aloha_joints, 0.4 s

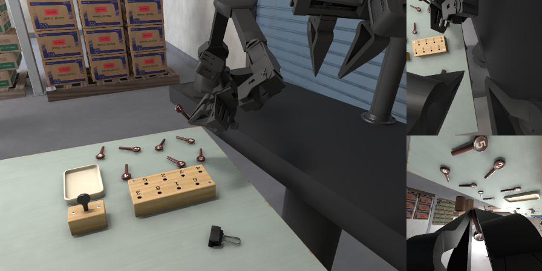R joints 71 41 76 -44 102 112, 322 -127 107, 49 -69 -54, 66 69 -29, 6. L joints 50 -6 96 16 81 106, 251 160 274, -9 -30 -95, -84 53 -8, 33. Camera 602 426 381, -43 -78 -45, -87 49 -1
[0.869, -0.112, 1.675, 0.273, 1.410, 1.846, 0.50, 1.248, 0.708, 1.322, -0.772, 1.778, 1.960, 0.09]

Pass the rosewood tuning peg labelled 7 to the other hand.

[0.882, 0.044, 1.503, 0.269, 1.436, 1.872, 0.50, 1.314, 0.798, 1.249, -0.946, 1.880, 1.800, 0.00]
